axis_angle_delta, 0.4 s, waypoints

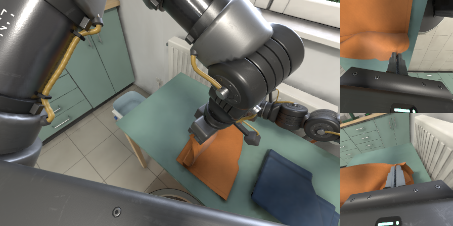R 563 -152 99, 46 83 -32, 88 -48 2, 3. L 333 -37 168, 5 15 -99, -76 64 6, 4. Base. Camera 122 14 564, 57 11 -81, 19 -98 0

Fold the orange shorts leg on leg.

right position: 1.0 1.4 0.8; rotation: 0.55 -0.43 0.71 11.1; gripper: 0.5
left position: 1.4 2.4 1.4; rotation: 0.65 -0.16 -0.74 7.4
base: 0.0 0.0 0.1
